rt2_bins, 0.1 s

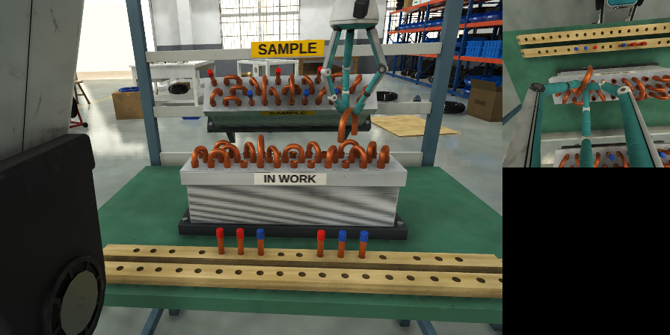R 525 -310 281, 0 1 -100, 57 82 0, 9, tips 0 -20 199, 5 3 199, -5 3 199. Base. Camera -121 -179 405, 93 9 -36, 8 -100 -3

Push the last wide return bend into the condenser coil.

0 134 138 128 128 128 142 255 128 128 128 128 128 128 128 128 128 128 128 128
